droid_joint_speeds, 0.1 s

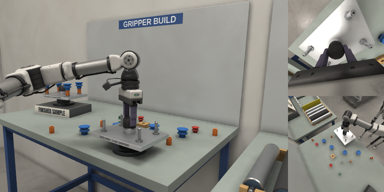R joints -64 97 78 97 81 101 147, 735 136 111, 0 0 -100, 2 100 0, 47. Torso joints 580. Base. Camera 389 -599 335, 48 86 -16, 88 -48 2

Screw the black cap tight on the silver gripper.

[0.00, 0.00, 0.00, 0.00, 0.00, 0.00, 0.00, 0.45, 0.000, 0.000, 0.000, 0.00]
